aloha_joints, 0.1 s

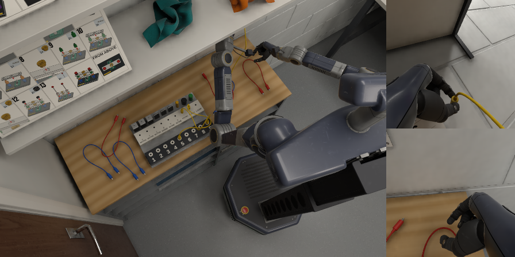R joints 33 46 -87 70 35 -29 69, 600 -19 69, 7 61 -79, 99 -12 -1, 12, tips 15 28 124, 15 66 126, 6 44 74, -10 40 66, -21 39 60. L joints 29 35 -39 85 74 -19 -47, 678 102 362, 78 -43 -45, -40 22 -89, 1, tips 14 -36 125, 15 -60 126, 7 -45 63, -10 -43 56, -22 -42 51. Torso joints 639. Base. Camera -116 538 1444, 31 -10 -95, -30 -96 1
[0.504, 0.615, -0.678, 1.491, 1.295, -0.328, -0.821, 0.01, 0.014, -0.036, 0.125, 0.015, -0.060, 0.126, 0.007, -0.045, 0.063, -0.010, -0.043, 0.056, -0.022, -0.042, 0.051, 0.580, 0.808, -1.516, 1.223, 0.605, -0.498, 1.200, 0.13, 0.015, 0.028, 0.124, 0.015, 0.066, 0.126, 0.006, 0.044, 0.074, -0.010, 0.040, 0.066, -0.021, 0.039, 0.060, 0.639, 0.000, 0.000, 0.000]

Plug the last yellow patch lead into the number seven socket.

[0.502, 0.615, -0.675, 1.494, 1.285, -0.331, -0.811, 0.00, 0.016, -0.048, 0.121, 0.017, -0.050, 0.123, 0.006, -0.045, 0.063, -0.010, -0.043, 0.056, -0.021, -0.042, 0.051, 0.579, 0.806, -1.512, 1.225, 0.594, -0.501, 1.204, 0.13, 0.015, 0.027, 0.124, 0.015, 0.066, 0.126, 0.006, 0.044, 0.075, -0.010, 0.040, 0.066, -0.021, 0.039, 0.060, 0.638, 0.000, 0.000, 0.000]
